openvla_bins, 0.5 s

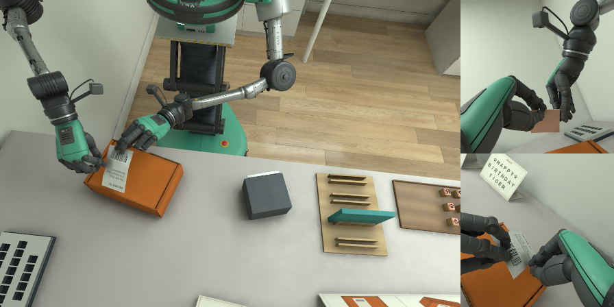R -346 26 736, 17 49 85, 17 84 -52, 0, tips 14 40 124, 22 48 125, 4 49 125, -13 51 122, -28 53 109. L -285 -13 734, -68 74 -3, -1 4 100, 0, tips 15 -43 123, 24 -52 126, 6 -58 124, -10 -44 56, -22 -42 51. Base. Camera 1689, 6 -45 -89

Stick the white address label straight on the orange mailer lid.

128 128 128 128 128 128 1 128 128 128 128 128 128 128 128 128 128 128 128 128 128 128 128 135 169 114 124 130 1 127 131 129 128 126 129 128 127 129 128 128 128 128 128 128 128 128 128
